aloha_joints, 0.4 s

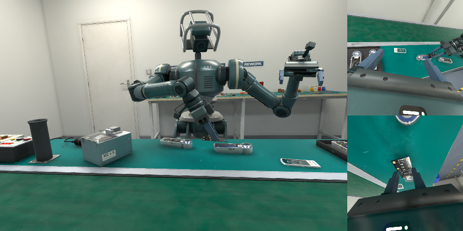R joints 78 8 -78 71 -88 70 -34, 513 99 821, -3 50 -86, -100 -4 1, 35. L joints -3 48 54 130 -97 89 -1, 382 412 1002, 83 -28 -48, -28 -96 8, 110. Torso joints 266. Base. Camera 1145 102 1019, -96 -23 -19, -23 97 -4
[-0.049, 0.844, 0.935, 2.261, -1.690, 1.555, -0.015, 1.00, 1.358, 0.148, -1.368, 1.232, -1.531, 1.220, -0.599, 0.32, 0.266, 0.000, 0.000, 0.000]

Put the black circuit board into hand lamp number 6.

[-0.050, 0.844, 0.935, 2.261, -1.690, 1.555, -0.015, 1.00, 1.360, 0.098, -1.375, 1.188, -1.542, 1.208, -0.584, 0.27, 0.266, 0.000, 0.000, 0.000]
